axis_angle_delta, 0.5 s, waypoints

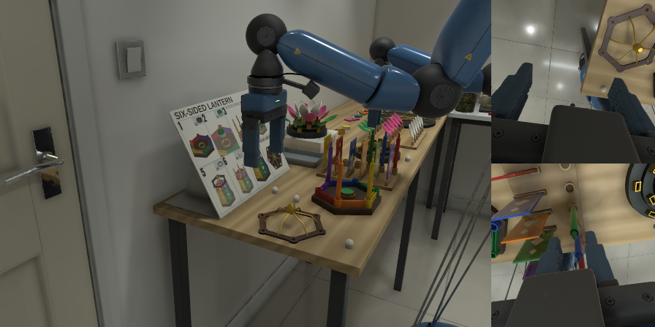R 416 -197 175, 0 0 -100, 0 -100 0, 30. L 482 418 235, 0 0 -100, 0 -100 0, 94. Base. Camera 126 1092 489, 48 -81 -34, -86 -51 0

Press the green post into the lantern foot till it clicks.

right position: 0.0 -0.2 -9.5
left position: 0.0 0.0 0.0
base: 0.0 0.0 0.0
